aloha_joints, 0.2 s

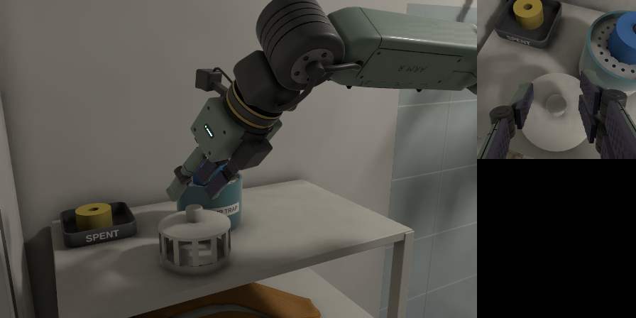R joints 52 105 -63 142 -100 79 73, 617 176 112, 62 28 -73, 41 -91 -1, 46. Torso joints 570. Camera 113 299 278, 91 -34 -25, -35 -94 -1
[0.915, 1.832, -1.091, 2.475, -1.742, 1.385, 1.269, 0.39, 0.570]

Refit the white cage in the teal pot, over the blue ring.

[0.916, 1.816, -1.141, 2.502, -1.797, 1.370, 1.292, 0.39, 0.570]
